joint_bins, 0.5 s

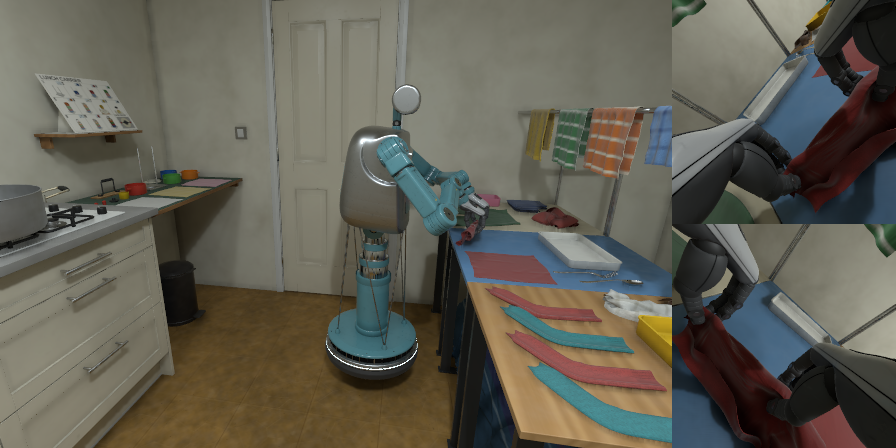R joints 46 21 -68 120 5 -105 76, 433 -60 837, 3 0 -100, 99 -14 3, 7, tips 16 32 125, 22 55 126, 3 51 125. L joints 53 36 -67 117 25 -74 52, 477 88 836, 3 -1 -100, -94 35 -3, 4, tips 16 -32 125, 21 -55 125, 4 -49 126. Torso joints 278. Base. Camera 121 -1649 1322, -18 94 -29, 98 18 0

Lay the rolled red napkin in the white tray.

136 124 137 138 137 110 122 0 128 128 128 128 128 128 128 128 128 141 129 131 138 142 114 130 0 128 128 128 128 128 128 128 128 128 128 128 128 128
